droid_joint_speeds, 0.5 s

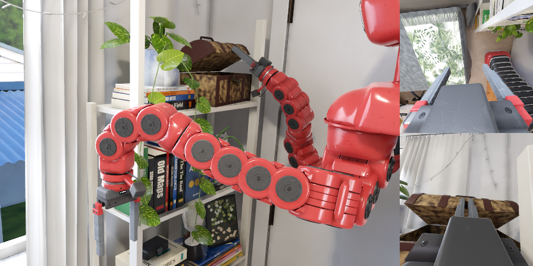R joints -14 20 22 33 17 -22 30, 646 -75 1683, 83 14 54, 16 -99 0, 8. L joints 94 36 -30 5 19 -40 -26, 489 560 1234, 0 0 -100, 0 -100 0, 80. Torso joints 838. Camera -123 1009 1657, 63 -74 -21, -75 -66 4

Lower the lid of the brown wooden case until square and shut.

[0.04, -0.17, -0.10, 0.01, -0.54, 0.19, 0.15, 1.00, 0.00, 0.00, 0.00, 0.00, 0.00, 0.00, 0.00, 0.00, 0.000]
